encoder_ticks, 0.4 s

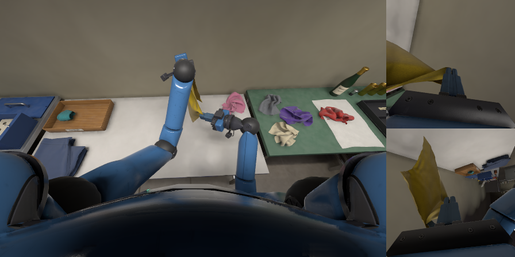R joints 2 -4 132 56 -81 -48, 472 -48 335, 48 80 -35, -87 50 -5, 2. L joints -24 34 110 -27 -85 -63, 687 52 473, 89 9 -45, 42 22 88, 2. Torso joints 752. Base. Head 0 60. Camera 97 0 861, 50 0 -87, 0 -100 0
2075,1997,3544,2690,1121,1501,2,1771,2436,3303,1741,1079,1335,2,752,0,0,2048,2049,2731

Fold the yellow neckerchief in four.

2115,2033,3553,2659,1051,1396,3,1870,2371,3385,1923,1097,1214,0,752,0,0,2048,2048,2731
